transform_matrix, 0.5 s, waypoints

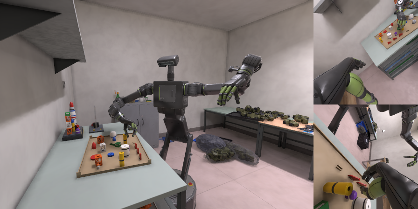R 470 -104 94, 37 39 -84, -63 77 8, 18, tips 15 30 124, 24 63 125, 6 64 125, -10 40 66, -21 39 60. L 442 501 364, 1 -1 -100, -76 65 -1, 96, tips 15 12 123, 21 -106 124, 4 -106 125, -13 -107 122, -28 -104 102. Base. Camera 1218 533 459, -86 -49 -15, -49 87 0
right matrix: -0.683 -0.629 0.371 0.470 -0.503 0.773 0.386 -0.104 -0.530 0.077 -0.845 0.094; gripper: 0.018; thumb: 0.015 0.030 0.124; index: 0.024 0.063 0.125; middle: 0.006 0.064 0.125; ring: -0.010 0.040 0.066; little: -0.021 0.039 0.060
left matrix: -0.647 -0.762 0.007 0.442 -0.762 0.647 -0.011 0.501 0.004 -0.013 -1.000 0.364; gripper: 0.096; thumb: 0.015 0.012 0.123; index: 0.021 -0.106 0.124; middle: 0.004 -0.106 0.125; ring: -0.013 -0.107 0.122; little: -0.028 -0.104 0.102
base: 0.000 0.000 0.000

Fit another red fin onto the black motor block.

right matrix: -0.532 -0.773 0.346 0.456 -0.584 0.630 0.511 -0.078 -0.613 0.069 -0.787 0.074; ring: -0.010 0.041 0.066
left matrix: -0.647 -0.762 0.007 0.442 -0.762 0.647 -0.011 0.501 0.004 -0.013 -1.000 0.365
